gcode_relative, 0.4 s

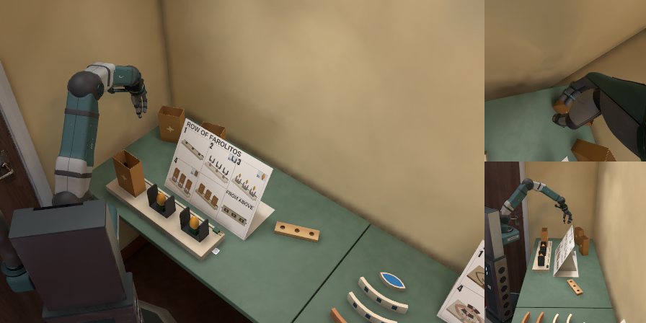R 635 -198 209, -21 0 -98, 95 -24 -20, 29, tips 15 25 124, 23 69 125, 6 69 125. Base. Camera -937 -309 1451, 70 -14 -70, -18 -98 2

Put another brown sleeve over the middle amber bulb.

G91 G1 X52.4 Y-86.8 Z-13.1 A0.8 B-0.4 C-7.5 S29.5
